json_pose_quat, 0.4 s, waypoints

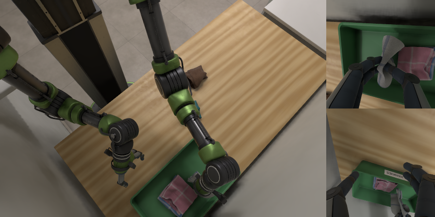R 467 -129 914, 27 -1 -96, -47 87 -14, 100, tips 0 -58 146, 12 58 146, -12 58 146. L 674 78 907, 6 20 -98, 11 -97 -20, 0, tips 0 11 144, 12 -3 146, -12 -3 147. Base. Camera 561 -53 1750, -26 20 -94, 60 80 1
{"right": {"position": [0.467, -0.129, 0.914], "rotation": [0.133, -0.248, 0.959, -0.038], "gripper": 0.100, "thumb": [0.000, -0.058, 0.146], "index": [0.012, 0.058, 0.146], "middle": [-0.012, 0.058, 0.146]}, "left": {"position": [0.674, 0.078, 0.907], "rotation": [0.101, -0.993, -0.049, -0.037], "gripper": 0.000, "thumb": [0.000, 0.011, 0.144], "index": [0.012, -0.003, 0.146], "middle": [-0.012, -0.003, 0.147]}, "base": [0.000, 0.000, 0.000]}

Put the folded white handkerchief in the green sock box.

{"right": {"thumb": [0.000, -0.059, 0.146], "middle": [-0.012, 0.059, 0.147]}, "left": {"position": [0.676, 0.064, 0.900], "rotation": [0.019, -0.998, -0.054, -0.032], "thumb": [0.000, -0.012, 0.132], "index": [0.012, 0.015, 0.136], "middle": [-0.012, 0.017, 0.136]}}
